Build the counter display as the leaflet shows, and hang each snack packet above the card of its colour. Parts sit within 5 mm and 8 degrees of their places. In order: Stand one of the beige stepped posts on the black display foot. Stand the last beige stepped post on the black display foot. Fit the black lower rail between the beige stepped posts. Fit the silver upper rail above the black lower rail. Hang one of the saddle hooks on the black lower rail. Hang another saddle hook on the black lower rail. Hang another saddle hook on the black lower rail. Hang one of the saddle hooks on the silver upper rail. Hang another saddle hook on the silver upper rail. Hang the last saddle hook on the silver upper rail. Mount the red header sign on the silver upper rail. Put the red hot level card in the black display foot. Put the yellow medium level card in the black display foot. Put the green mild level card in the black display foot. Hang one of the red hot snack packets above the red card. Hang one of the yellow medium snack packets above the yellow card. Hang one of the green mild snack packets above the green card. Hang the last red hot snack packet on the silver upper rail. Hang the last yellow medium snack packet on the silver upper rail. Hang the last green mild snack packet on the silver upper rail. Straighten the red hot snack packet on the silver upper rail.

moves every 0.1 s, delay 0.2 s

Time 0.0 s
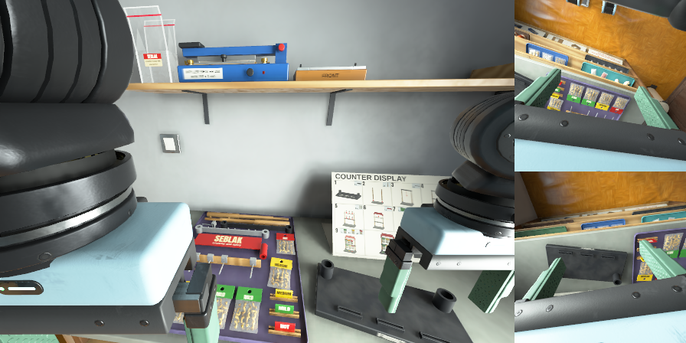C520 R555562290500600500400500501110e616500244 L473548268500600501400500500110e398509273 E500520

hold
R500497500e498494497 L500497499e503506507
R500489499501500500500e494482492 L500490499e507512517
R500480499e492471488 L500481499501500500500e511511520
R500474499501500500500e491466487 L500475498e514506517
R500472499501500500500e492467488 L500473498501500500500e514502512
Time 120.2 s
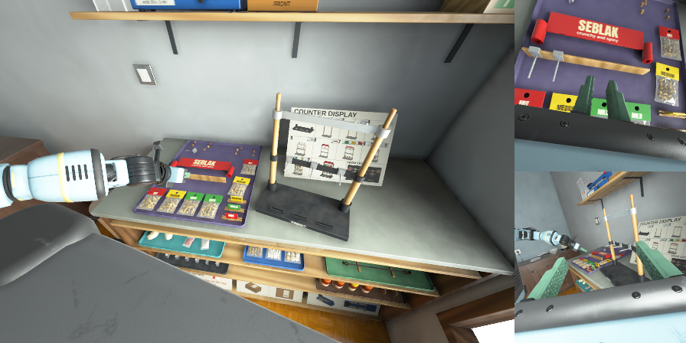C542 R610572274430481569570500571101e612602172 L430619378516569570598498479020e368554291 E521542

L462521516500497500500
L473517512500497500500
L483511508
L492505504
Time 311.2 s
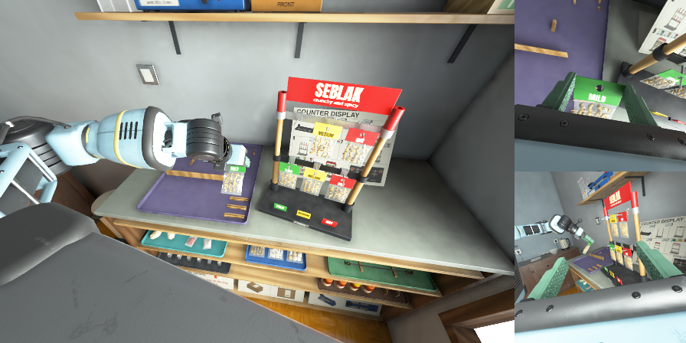C542 R610572275430481569570500571101e612602172 L483591362520574564597494476069e396549319 E521542

L530470489517503496500
L530472491517503496500e528494511
L530474493517503496500
L530476496517502496500
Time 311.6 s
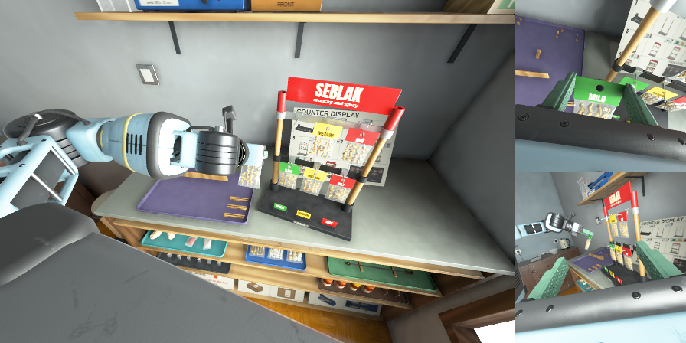C542 R610572275430481569570500571101e612602172 L496577356527554580596495471069e406548324 E521542

L529477498517502496500
L527479501517503496500
L525481504517503495500
L523485508516503495500
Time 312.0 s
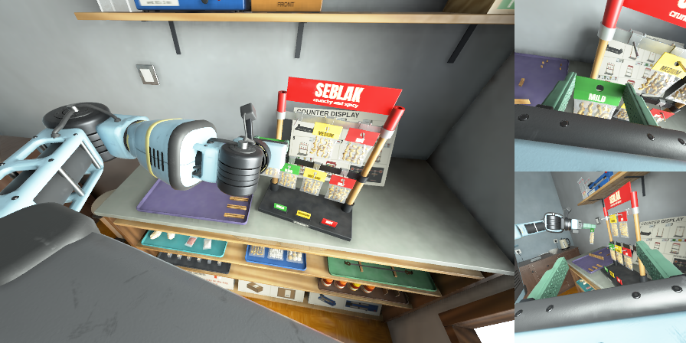C542 R610572275430481569570500571101e612602172 L509566354532530590594497467069e418547328 E521542

L520488510515503496500
L515491508512502498500
L509494505508501499500
L504497503
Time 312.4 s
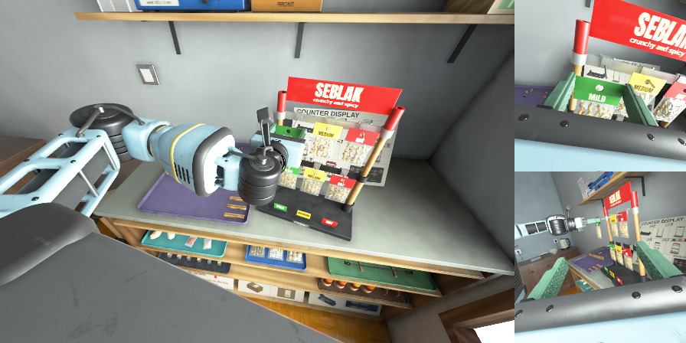C542 R610572275430481569570500571101e612602172 L520559358538505593593499462069e426548330 E521542

hold
hold
hold
hold
L500501501
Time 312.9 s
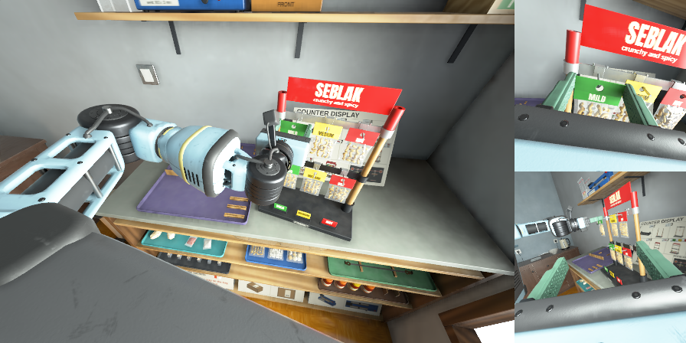C542 R610572275430481569570500571101e612602172 L522557359538498592592501462069e428548330 E521542

L500501503499500500500
L501502505498499500500
L502501506
L503501506
L503500507
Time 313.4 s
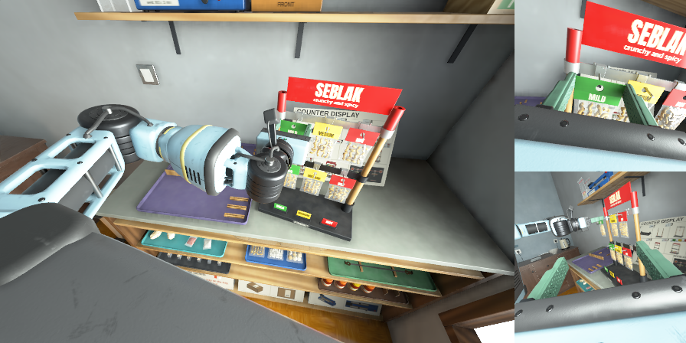C542 R610572275430481569570500571101e612602172 L522558361538500593593500462069e428549330 E521542

L504501509
L504501511
L505501511
L505501510
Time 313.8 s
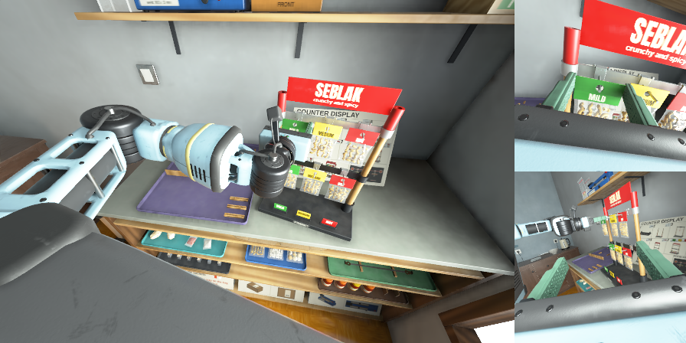C542 R610572275430481569570500571101e612602172 L524558364537500593593500463069e429549330 E521542

L503502508
L501502505
hold
hold
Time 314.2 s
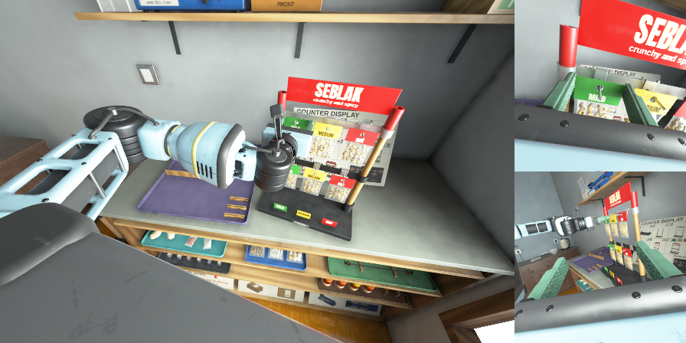C542 R610572275430481569570500571101e612602172 L526559368538500593593500462069e430549330 E521542

hold
L500500500500500500510
L500500500500500500506
hold
hold
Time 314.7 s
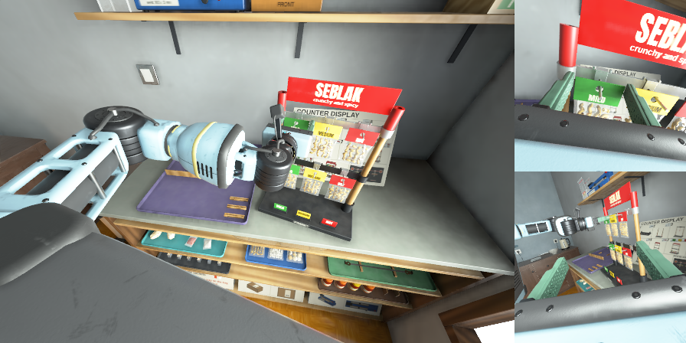C542 R610572275430481569570500571101e612602172 L526559368538500593593500462074e430549330 E521542

L500500498
L498500495e499496500
L496500489
L493500483
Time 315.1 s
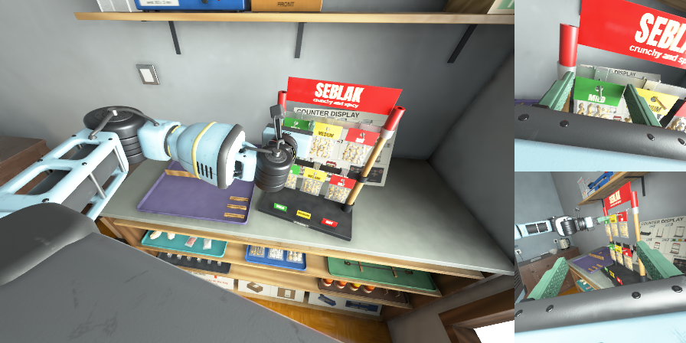C542 R610572275430481569570500571101e612602172 L526559368538500593593500462075e430549330 E521542

L491500477500500500523
L490499471
L492500466500500500517
L493500463
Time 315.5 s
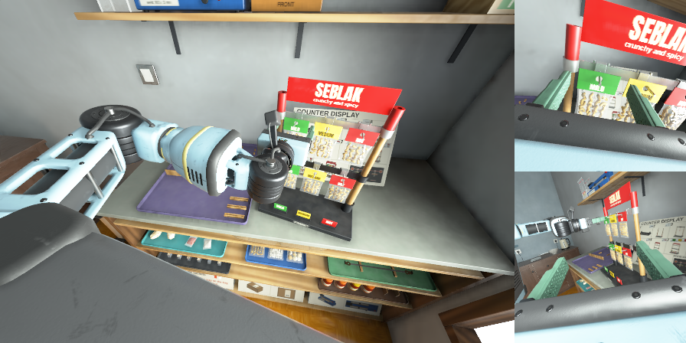C542 R610572275430481569570500571101e612602172 L523559361538500593593500462083e429549330 E521542

L495500466e512499501
L498499475
L500499485
L500500494
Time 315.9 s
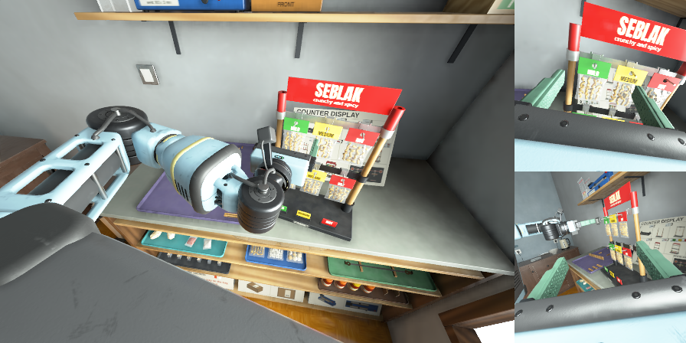C542 R610572275430481569570500571101e612602172 L519559346538500593593501462100e431549330 E521542

hold
hold
L507500500500500500497
L516500499500500500491
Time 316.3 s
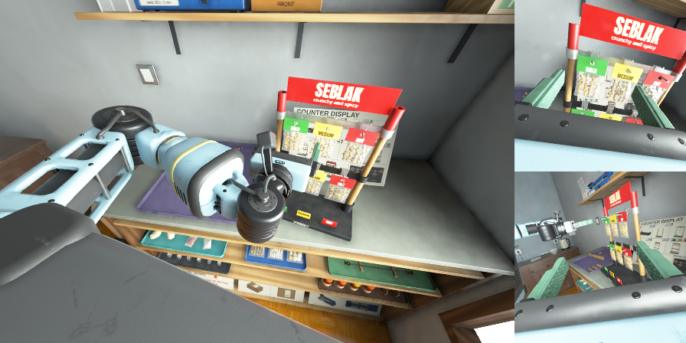C542 R610572275430481569570500571101e612602172 L519559342538500593593501462100e433549330 E521542

L527501498
L537501496500500500491
L543501494
L545500493500500500493
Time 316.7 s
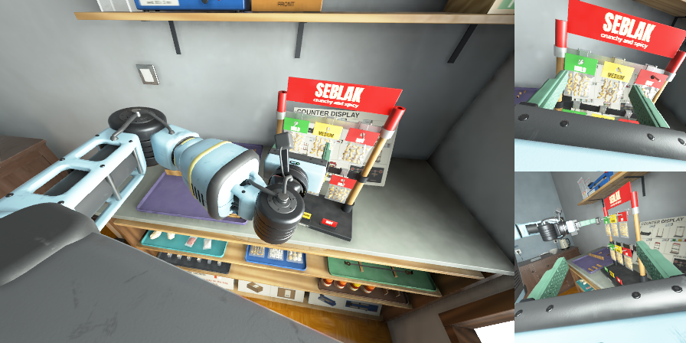C542 R610572275430481569570500571101e612602172 L528559341538500593593501462085e441550330 E521542

L545501495
L543501498
L540501506
L536501513
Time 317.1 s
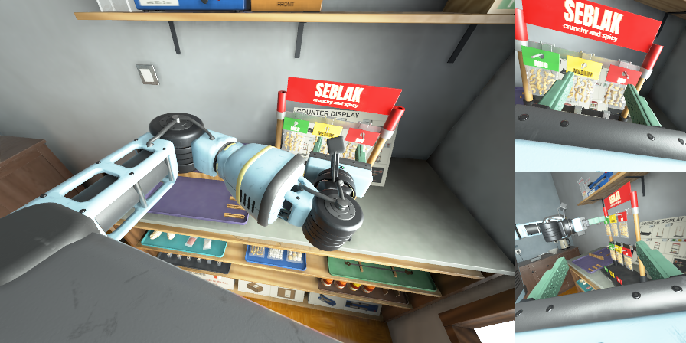C542 R610572275430481569570500571101e612602172 L548559339537500593593501463075e460552327 E521542

L525501514
L515500512
L506500507
hold
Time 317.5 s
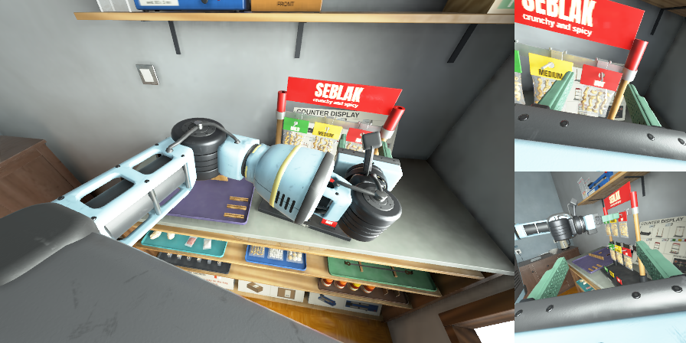C542 R610572275430481569570500571101e611602172 L561559343537500593593501463075e471553323 E521542

L500500500
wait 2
L501500502
L501499505e500496500
L503499509e500496500
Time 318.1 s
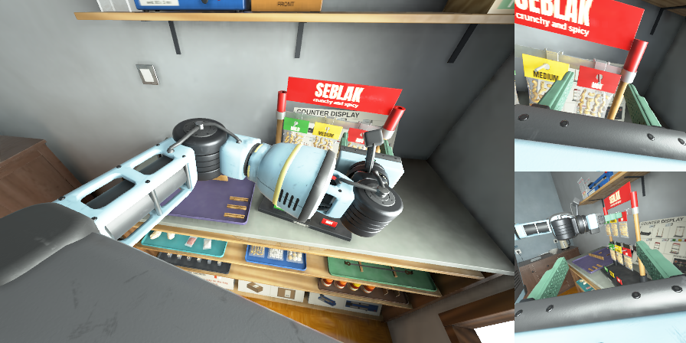C542 R610572275430481569570500571101e612602172 L562559345538500593593500462075e471553323 E521542

L504499511e500498500
L504500511
L504500510
L503500508
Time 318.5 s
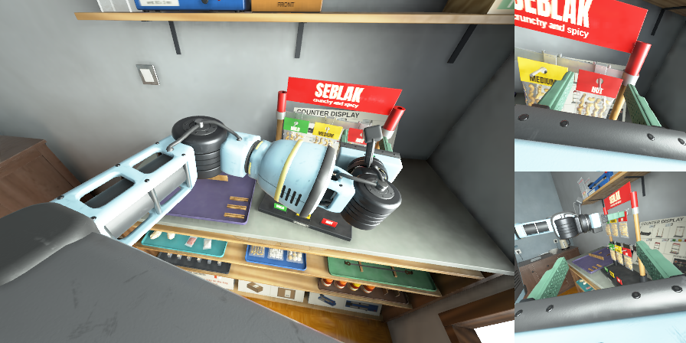C542 R610572275430481569570500571101e612602172 L564559349538500593593500462075e471552323 E521542

L503500506
L502500504
L501500503
hold
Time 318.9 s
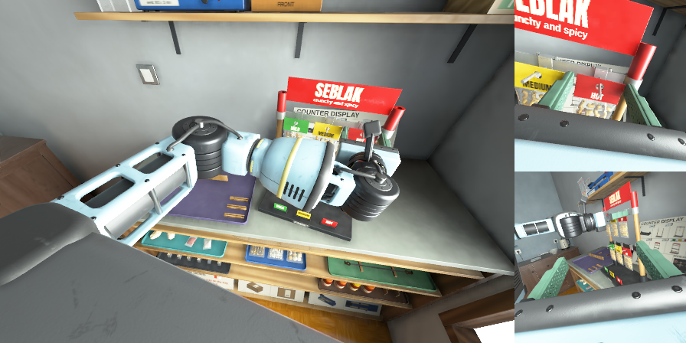C542 R610572275430481569570500571101e612602172 L565559352538500593593500462075e472552323 E521542

L500500501
L500500500500500500460
L500500500500500500460
L500500500500500500460
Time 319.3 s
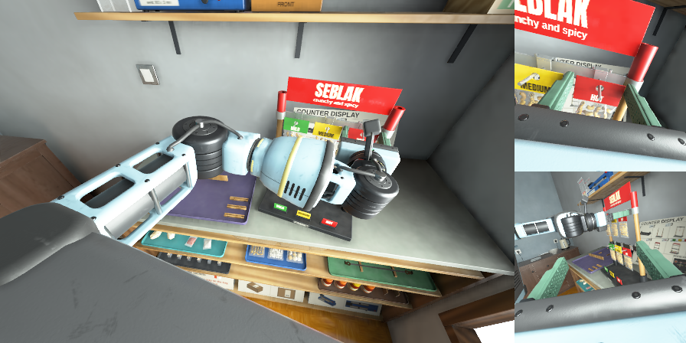C542 R610572275430481569570500571101e612602172 L565559353538500593593500462075e472552323 E521542

L500500500500500500490
L500500500500500500490
L500500500500500500490
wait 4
L499499499500500498500
L498498498501500497500
hold
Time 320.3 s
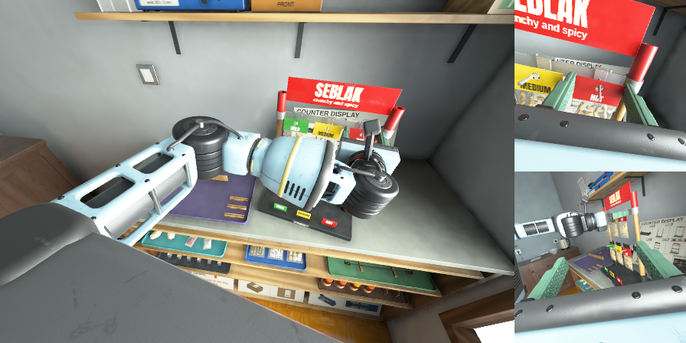C542 R610572275430481569570500571101e612602172 L565559353538500593593500462069e472552323 E521542

hold
L500500500
hold
L500500499500500500510
L500500499500500500506
hold
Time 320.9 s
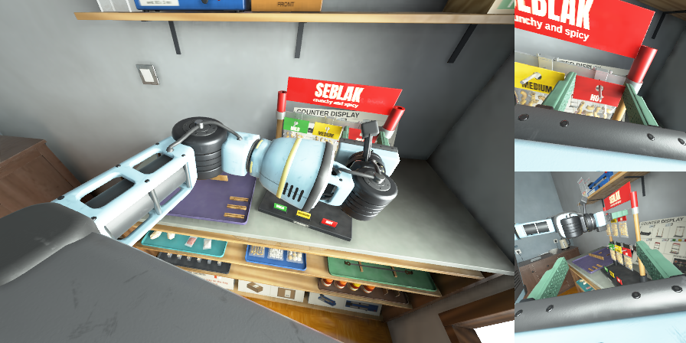C542 R610572275430481569570500571101e612602172 L565559353538498593593498462069e471552323 E521542

hold
hold
L499500497
L496500492
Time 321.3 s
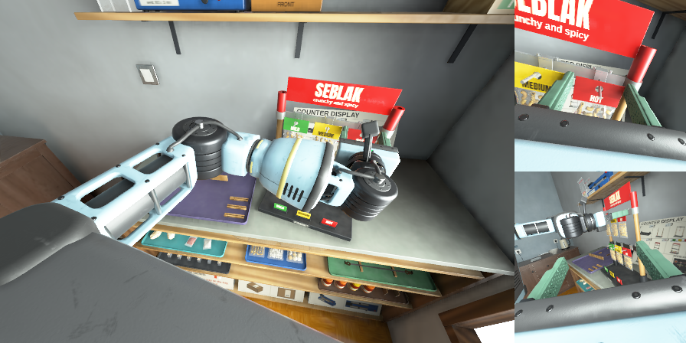C542 R610572275430481569570500571101e612602172 L565559353538498593593498462075e471552323 E521542

L493500484
L489500478500499500509
L482499474
L475499472500500500517
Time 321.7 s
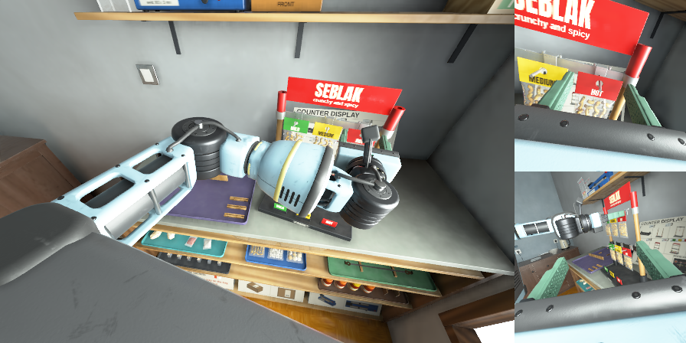C542 R610572275430481569570500571101e612602172 L563559349538498593593498462075e471552323 E521542

L466500472
L460500473500500499507e482498507
L459500477
L461500481e480508505
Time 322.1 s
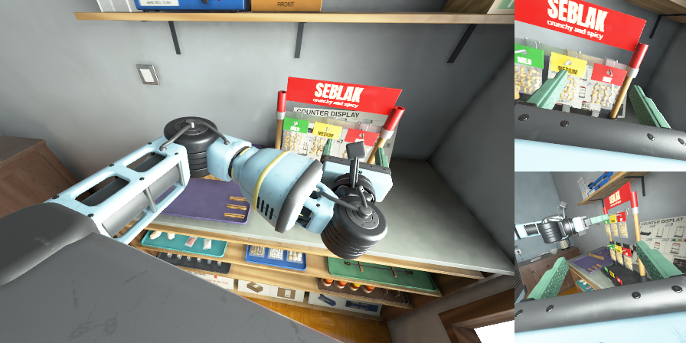C542 R610572275430481569570500571101e611602172 L552559336538498593593499462093e467553325 E521542

L466500484e479542500
L471500488499499500500e480564494
L474501491e484562489
L476499490e487548487
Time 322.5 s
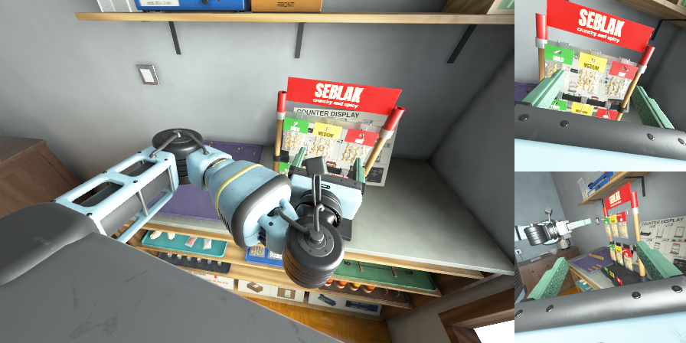C542 R610572275430481569570500571101e612602173 L536559327538498592592498462100e458560327 E521542

L478500491501499500500e488537487
L482500492e491529488
L489500495e495517492
Le498507497
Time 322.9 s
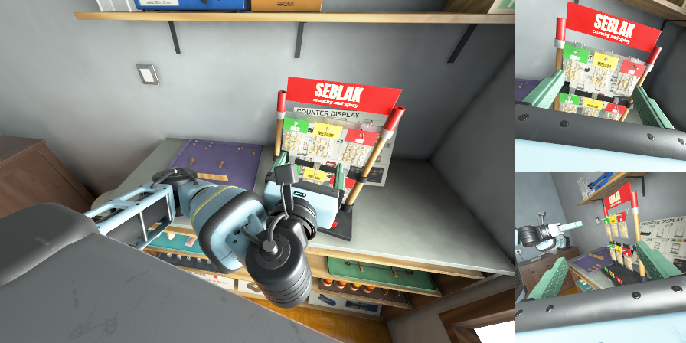C542 R610572274430481569570500571101e612602172 L525558323538499593593498462100e451582322 E521542

hold
hold
L500500500
hold
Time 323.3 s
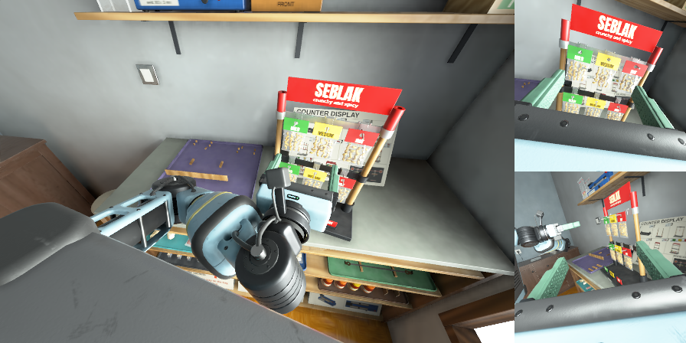C542 R610572275430481569570500571101e612602172 L522559321537498593593498463100e450586320 E521542

hold
hold
hold
hold
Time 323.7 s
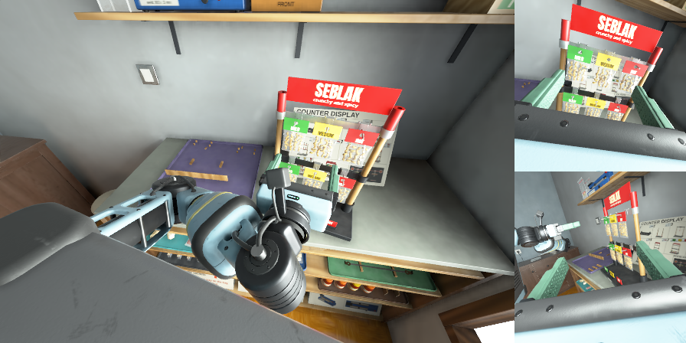C542 R610572275430481569570500571101e612602172 L522559321537498593593498463100e450586320 E521542

hold
hold
hold
hold
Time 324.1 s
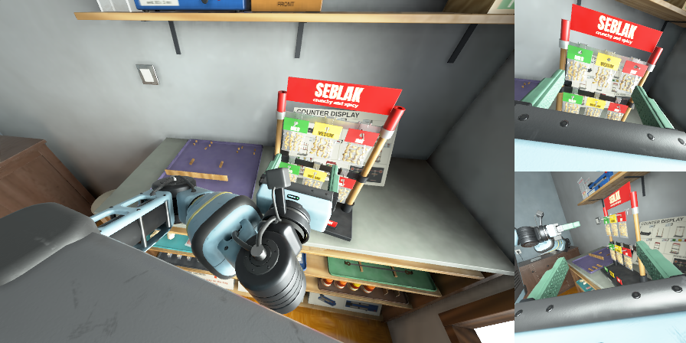C542 R610572275430481569570500571101e612602172 L522559321537498593593498463100e450586320 E521542

done
